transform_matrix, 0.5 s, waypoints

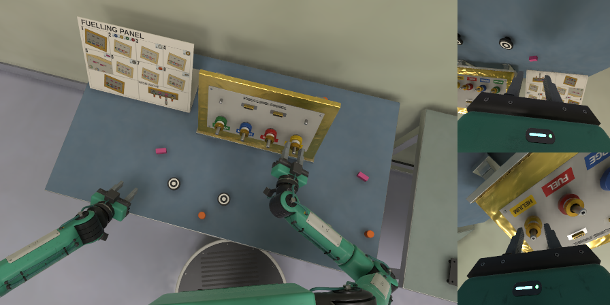R 540 -248 182, 90 -32 -30, 42 84 36, 44. L 455 314 160, 62 -35 -71, 50 87 1, 44. Base. Camera 239 -5 1324, 26 -2 -97, -8 -100 0
right matrix: -0.138 0.417 0.899 0.540 0.447 0.836 -0.319 -0.248 -0.884 0.357 -0.302 0.182; gripper: 0.044
left matrix: -0.610 0.498 0.617 0.455 0.356 0.867 -0.348 0.314 -0.708 0.007 -0.706 0.160; gripper: 0.044
base: 0.000 0.000 0.000

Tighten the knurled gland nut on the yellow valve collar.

right matrix: -0.437 0.088 0.895 0.539 -0.494 0.808 -0.320 -0.249 -0.752 -0.583 -0.309 0.182
left matrix: -0.610 0.498 0.617 0.456 0.357 0.867 -0.347 0.314 -0.708 0.008 -0.706 0.160
